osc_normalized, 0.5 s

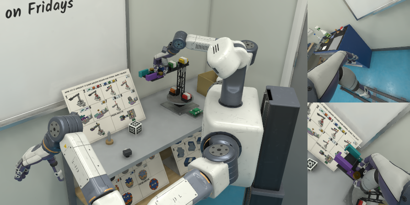R 389 -613 294, 0 1 -100, 88 -47 -1, 16, tips 11 26 125, 19 68 126, 7 45 69, -10 41 62, -21 41 56. L 599 309 332, 0 0 -100, -100 0 0, 96, tips 15 12 123, 21 -106 124, 4 -106 125, -13 -107 122, -28 -104 102. Base. Camera 121 1047 1039, 16 -86 -48, -98 -19 1

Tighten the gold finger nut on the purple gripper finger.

[0.000, 0.000, 0.000, 0.000, 0.000, 0.000, 1.00, 0.029, 0.108, -0.004, -0.013, -0.111, -0.018, 0.000, 0.000, 0.000, 0.000, 0.000, 0.000, 0.000, 0.000, 0.000, 0.000, 0.000, 0.000, 0.000, 0.000, 0.000, -1.00, 0.000, 0.000, 0.000, 0.000, 0.000, 0.000, 0.000, 0.000, 0.000, 0.000, 0.000, 0.000, 0.000, 0.000, 0.000, 0.000, 0.000, 0.000]
